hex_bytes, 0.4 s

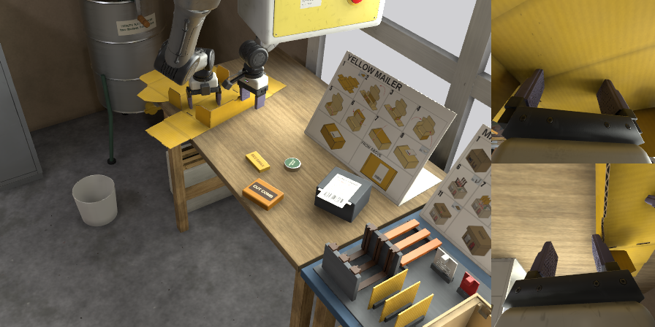R 30 985 1484, 0 100 0, -69 0 72, 59. L -141 1044 1560, 0 100 0, 97 0 24, 90. Base. Camera 1059, 0 65 76, 100 -1 0

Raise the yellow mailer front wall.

7FF82A9978008008005DA8008008008008008000AB800800800
